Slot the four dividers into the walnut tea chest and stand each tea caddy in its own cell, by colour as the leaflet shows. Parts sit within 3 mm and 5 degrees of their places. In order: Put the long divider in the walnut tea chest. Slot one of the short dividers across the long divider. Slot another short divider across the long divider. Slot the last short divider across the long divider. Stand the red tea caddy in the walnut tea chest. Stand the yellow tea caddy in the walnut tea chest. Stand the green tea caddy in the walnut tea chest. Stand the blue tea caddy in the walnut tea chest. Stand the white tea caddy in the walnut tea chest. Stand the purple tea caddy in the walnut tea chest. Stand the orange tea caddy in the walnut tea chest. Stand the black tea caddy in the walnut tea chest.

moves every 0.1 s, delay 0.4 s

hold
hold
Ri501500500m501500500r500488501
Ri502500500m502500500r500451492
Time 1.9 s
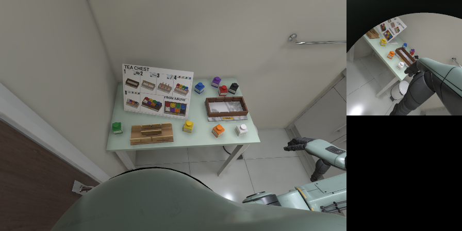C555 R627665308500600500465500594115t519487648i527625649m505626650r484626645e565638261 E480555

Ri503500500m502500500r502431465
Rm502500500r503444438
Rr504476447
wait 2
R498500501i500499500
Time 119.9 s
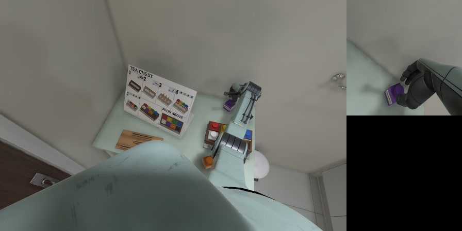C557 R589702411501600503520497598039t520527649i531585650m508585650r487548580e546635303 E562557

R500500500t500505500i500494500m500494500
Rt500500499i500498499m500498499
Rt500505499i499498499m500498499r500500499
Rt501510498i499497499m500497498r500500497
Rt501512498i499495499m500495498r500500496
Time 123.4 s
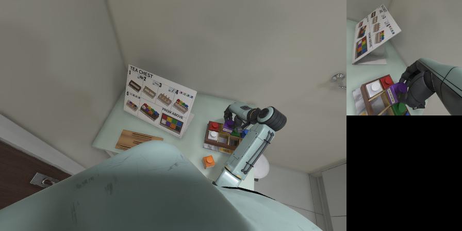C557 R570681356499600504471496596025t519533649i531577650m508577650r486552567e534660266 E562557

R500501500499500500500
hold
hold
R501508500500499500500
R501516501500498500500
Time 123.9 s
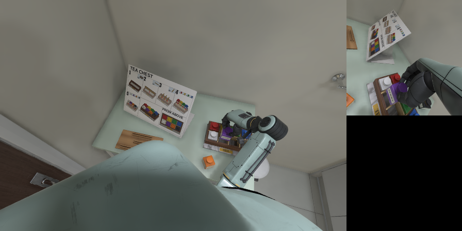C557 R568683349498600503465497593025t520532648i530577650m508577650r486552567e532662262 E562557

R501520501500498500500
R501521500
R500522499
R500522500
R500522500
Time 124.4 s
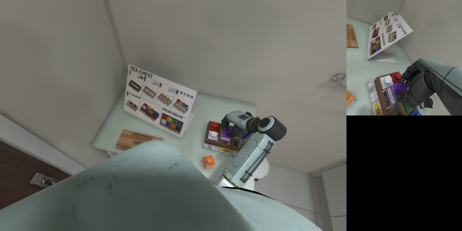C557 R568687349498600502463497593025t520532648i530577650m508577650r486552567e532662262 E562557

R500520500
R500512500
R500504500t500511498m500496499
hold
R500500499
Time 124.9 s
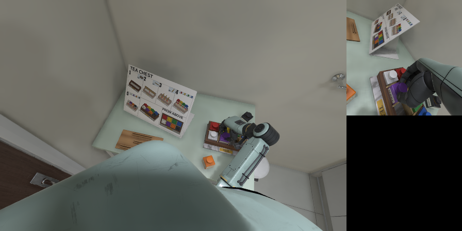C557 R569699349498600502462497593025t520532648i530577650m508577650r486552567e530662260 E562557

hold
hold
R500500500t501508498i500495499m500497499
Rt500503500i500498500m500499500
R500501500t500499500i500501500m500501500
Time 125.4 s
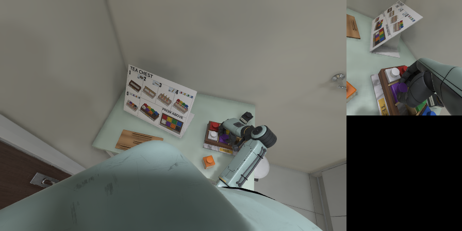C557 R568703349498600502462497593025t519533649i530577650m508577650r486552567e529663259 E562557

hold
R500500500t500499500i500501500m500501500
Ri500501500m500501500
Rt500497500i499503500m500503500
Rt500495500i500507500m500507500r500498504
Rr500499506
Rt500499500r501499506
R500499500r501499506
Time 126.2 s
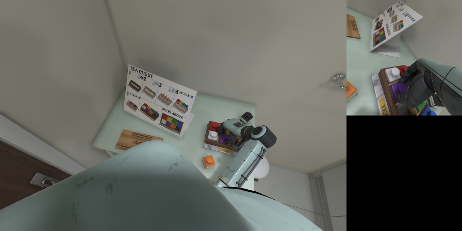C557 R569703349498600502462497593029t519530649i531579650m508579650r486552567e529663259 E562557

R500491500r500499505
R499482499r500498505
R493477492500498500500
R487476483500495500500
R480482474500493500500
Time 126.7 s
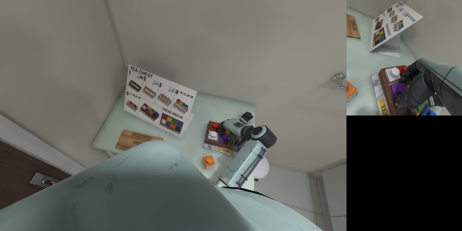C557 R569703349498600502462497593040t519526649i531586650m508586650r487550574e529663259 E562557

R475491467500492500500
R473498463500491501500
R472502462499490501500
R471507462499490500500
R473512465499490500500
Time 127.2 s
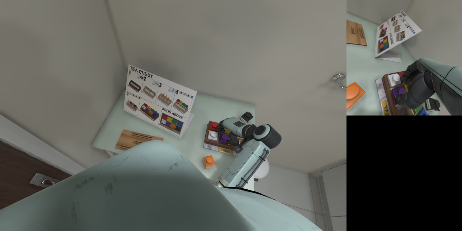C557 R563692342499600503457497590040t519527649i531586650m508586650r487548579e527664256 E562557

R480517475499493501500
R489519485500496501500
R496514493
R499507498
hold
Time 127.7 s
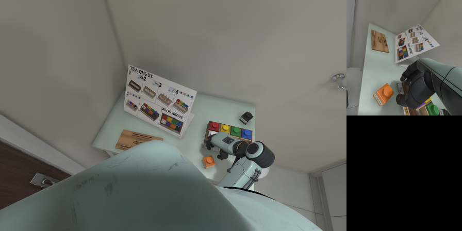C557 R549694322499600503441497581040t519527649i531586650m508586650r487548579e514666242 E562557

hold
hold
R500506500
R500513501
R500515501499501500500
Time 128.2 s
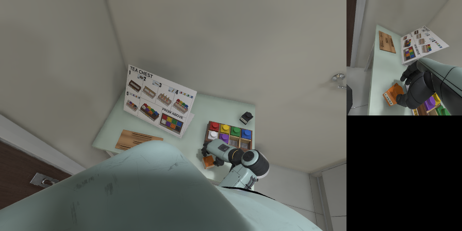C557 R545700318498600503439496579040t519527649i531586650m508586650r487548579e510666238 E562557

R500514500t500503500i500497500m500497500
R499509500t500506500i500493500m500494500
Rm500494500
R500501500t500505500i500493500m500494500
Rt500505500i500493500m500494500
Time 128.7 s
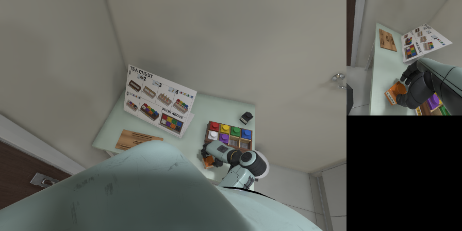C557 R546705319498600502439497579040t519527649i531586650m508586650r487548579e510666237 E562557

Rt500501499i500498499m500499499
Rt501505498i499497498m500498498r500500499
Rt501510497i499496498m500497498r500500497
Rt501512498i499494499m500496499r500500496
R500498500t501511498r500500496
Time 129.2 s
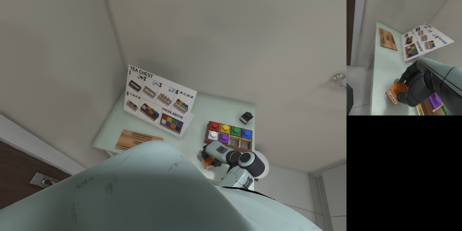C557 R545706319498600502439497580026t519532649i531577651m508578651r487548579e509666237 E562557

R500491500501501500500r500500497
R501483501501503500500i499494498m500495498r500500497
R504477503500507500500r500501497
R507474505499511500500
R509477506500513500500r500501497
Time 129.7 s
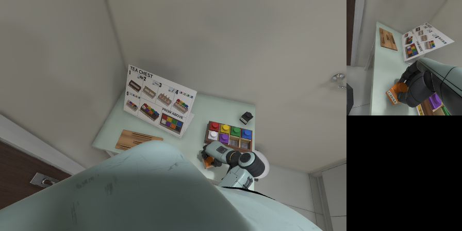C557 R545706319498600502440497580025t519533649i531578651m508578650r487548575e509666237 E562557

R509483506500513500500
R506490504500511500500r500501497
R504494503500507500500
R502497502500503500500
Rr500502499
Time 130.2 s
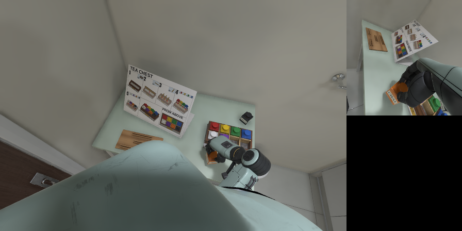C557 R549693321499600503457497590025t519533649i531577650m508578650r487550570e510666238 E562557

hold
hold
R502495501500504500500
R504490503500508500500
R507490505500512500500
R510492507500515500500
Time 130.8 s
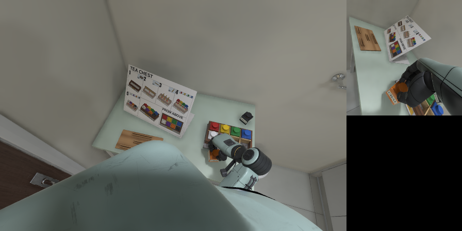C557 R550692322499600503463497593025t519533649i531577650m508578650r487552567e510666238 E562557

R511493508500517500500
R511494508500518500500
R511495507500518500500
R511496508501518499500
R511496508501518499500
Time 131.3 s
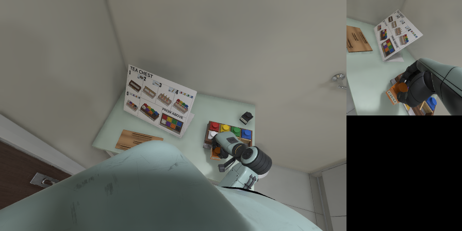C557 R553688324499600503479497598025t519533649i531577650m508578650r487552567e510666238 E562557

R511497508500518500500
R511497508500519500500
R511497508500518500500
R511497508500518499500
R511498508500518499500
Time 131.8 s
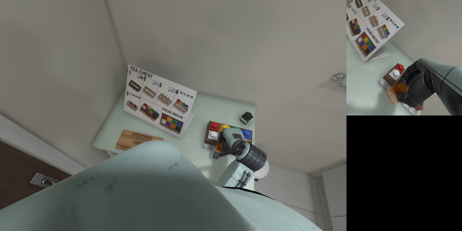C557 R559685329500600503514497599025t519533649i531577650m508578650r487552567e510666237 E562557

R510498508500518500500
R510498508500518500500
R511498508500518499500
R511498508500518499500
R511497508500518500500
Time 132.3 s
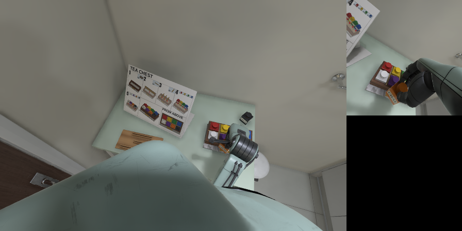C557 R566684333501600503547497588025t519533649i531577650m508578650r487552567e512666240 E562557

R511498508500518500500
R511499508500518500500
R511498508500518500500
R511498509500518500500
R511499508500518500500
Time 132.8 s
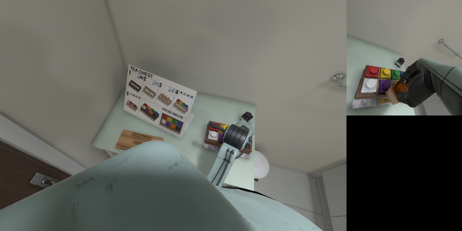C557 R572683338501600503575497566025t519533649i531577650m508578650r487552567e515666246 E562557

R511499508499518499500
R511499508499517499500
R509500507500515500500
R507502505500512500500
R504503502500506500500
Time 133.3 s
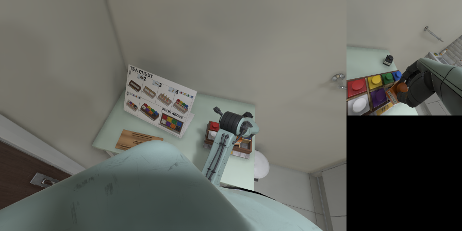C557 R579682343502600502594498533025t519533649i531577650m508578650r487552567e519664258 E562557

R501502501
R500501500500500500500
hold
hold
R499508500
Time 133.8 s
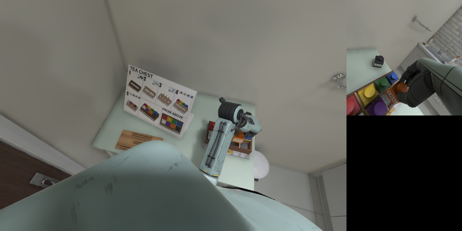C557 R582683345502600501599498513025t519533649i531577650m508578650r487552567e521663264 E562557

R499516500500501500500
R499520499
R500521499
R500522500
R500522500
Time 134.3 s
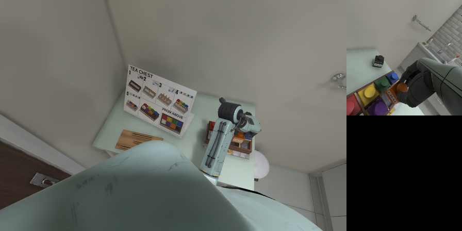C557 R582685345502600501599498513025t519533649i531577650m508578650r487552567e521663263 E562557

R500522500
R500520500
R500513500
R500505499
R500501499
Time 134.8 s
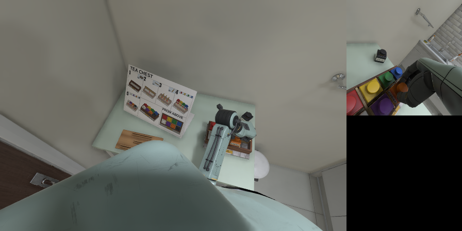C557 R582697345502600501599498512025t519533649i531577650m508578650r487552567e520664260 E562557

hold
hold
R500501500t501505499i500497499m500498499
Rt501500500i500499500m500499500
Rt500499500i500501500m500501500
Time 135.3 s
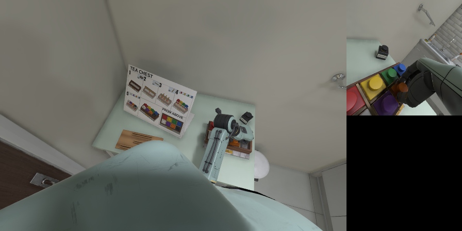C557 R582703345502600501599498512025t519533649i531577650m508578650r487552567e519664259 E562557

hold
Rt500499500i500501500m500501500
Ri500501500m500502500
Rt500495500i500506500m500506500r500500501
Rt500495500r500498505
Rr500499506
Rt500499500r500499506
Rr500499506
R500498500r500498505
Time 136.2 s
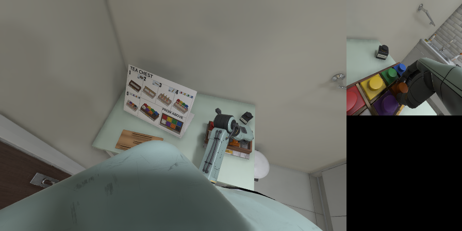C557 R582703345502600501599498512035t519529649i531583650m508583650r487552568e519664259 E562557

R500491500r500498504
R501483502
R508481513500502500500
R517484525499504500500
R523487533499505500500
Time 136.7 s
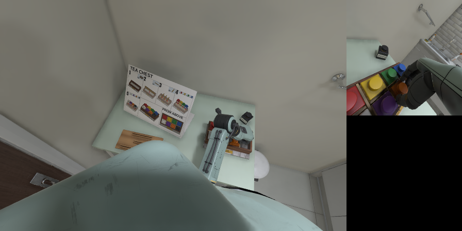C557 R582703345502600501599498512039t519527649i531585650m508585650r487549578e519664259 E562557

R525490536500505500500
R526491537500506499500
R526492537500506499500
R526493537500505499500
R525496536500505499500
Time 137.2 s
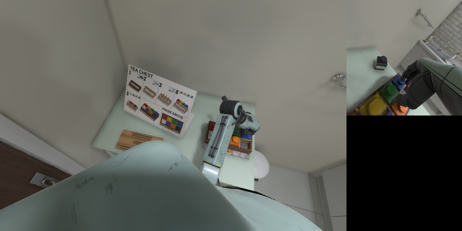C557 R591694359502600501600498505039t519527649i531585650m508585650r487548579e527658275 E562557

R522501532501505499500
R518505527501504499500
R516507523501503499500
R513511518501503499500
R508519513
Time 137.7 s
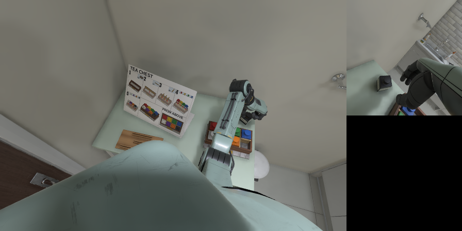C557 R604691377503600499600497495039t519527649i531585650m508585650r487548579e536646294 E562557

R504518507
R501510502
hold
R499501499500500500500
R500501500
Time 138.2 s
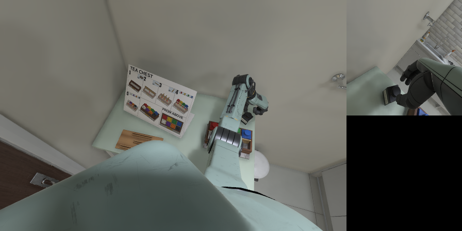C557 R611699387504600499599496490039t519527649i531585650m508585650r487548579e543632308 E562557

hold
hold
R500504499
R499510498500501500500
R499514498
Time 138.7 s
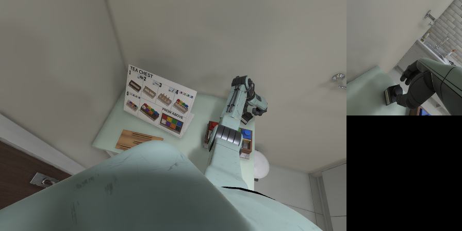C557 R611699387504600499599496490039t519527649i531585650m508585650r487548579e543632309 E562557

R499515499t500501500i499499500
R500511500t500504500i499495500m500496500
R500505500t500505500i500494500m500495500
R500501500t500505500i500494500m500495500
Rt500505500i500494500m500495500
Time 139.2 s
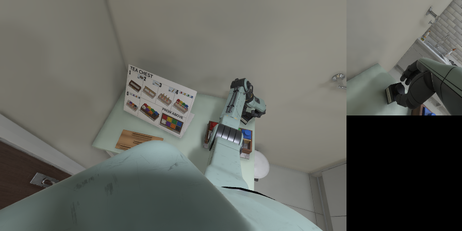C557 R611704387504600499599496489039t519527649i531585650m508585650r487548579e543631309 E562557

Rt500505500i500499500m500495500
Rt500499500m500495500
Rt500503499i500496499m500499499
Rt501507498i499493498m500498498r500500499
Rt501510498r500500496
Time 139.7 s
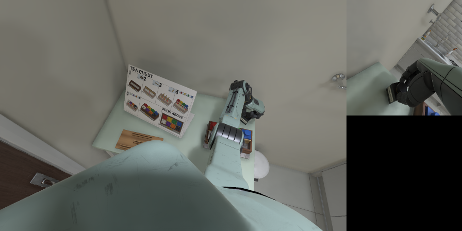C557 R611706387504600499599496489027t519532649i531578651m508578650r487548579e543630310 E562557

R500496500m500497499
R500490499r500500496
R500483498r500500497
R499478497500499500500i499494499r500500497
R499479496500498500500t501510498r500501497
R499483496t501511498i499493499m500497499r500501497
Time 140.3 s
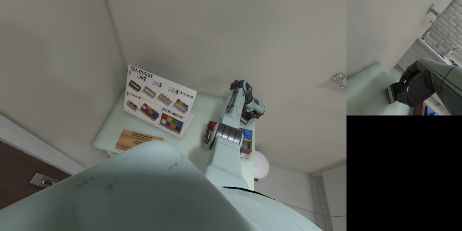C557 R610705387504600499599496489025t519532649i531577650m508577649r487548575e543630310 E562557

R499490497500499500500t502512497i499493498m500496499r500501497
Rr500501497
Rr500501498
Rr500502499
hold
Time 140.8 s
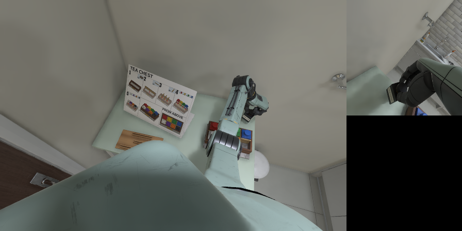C557 R610695385504600500600496491025t519533649i531578651m508577650r487549570e542635306 E562557

R500493499
R499484497500499500500
R497478491500496500500
R494477482500494501500
R493480476500492501500
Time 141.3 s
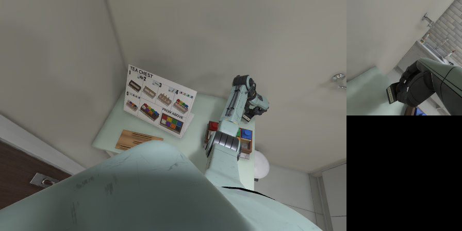C557 R610694385504600500600496492025t519533649i531578650m508577650r487552568e541636305 E562557

R491485472500490500500
R490489469500488500500
R489492465500487500500
R488494460499486501500
R486496456499484501500
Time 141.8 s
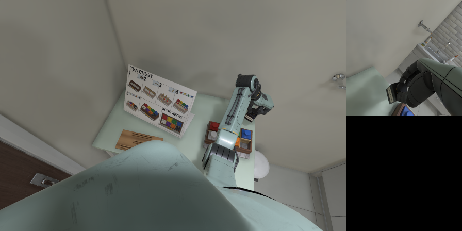C557 R607684377504600501600496502025t519533649i531578650m508577650r487552568e539643297 E562557

R485498452500482500500
R485502454500483500500
R487507462500487501500
R492510476500491501500
R497508490
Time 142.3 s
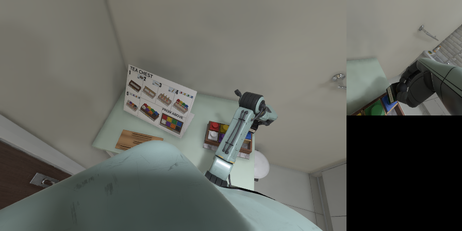C557 R600680353504600502594496533025t519533649i531578650m508577650r487552568e530659270 E562557

R500505498
hold
R500500500
hold
hold
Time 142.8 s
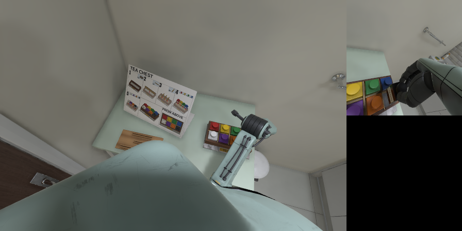C557 R596683341503600503589496546025t519533649i531578650m508577650r487552568e525664258 E562557

R500508500499499500500
R500516500
R500520499500499500500
R500521499
R500523499
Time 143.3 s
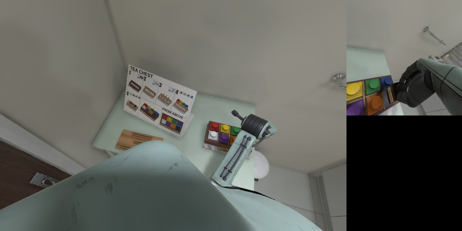C557 R596684342503600503589496546025t519533649i531578650m508577650r487552568e525664258 E562557

R500522500
R500522500
R500520500
R500512500
R500505500
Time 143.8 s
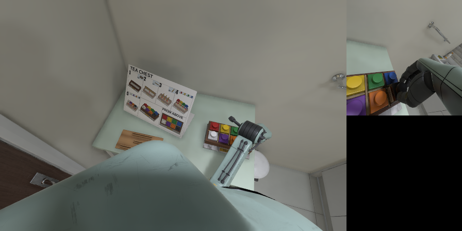C557 R596696341503600502588497547025t519533649i531578650m508577650r487552568e523664255 E562557

hold
hold
hold
R500500500t501505499i499496499m500498499
Rt501500500i500499500m500499500
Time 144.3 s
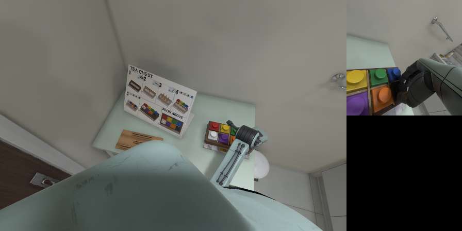C557 R596703341503600502588497547025t519533649i531578650m508577650r487552568e522665253 E562557

Rt500499500i500501500m500501500
R500500500i500501500
Rt500500499i500501500m500502500
Rt500499500i500501500m500502500
Rt500496500i500505500m500505500r500500501
Rt500494500i500507499m500506500r500498505
Rt500497500i500505499r500499506
Ri500502500r500499507
R500499499r500499506
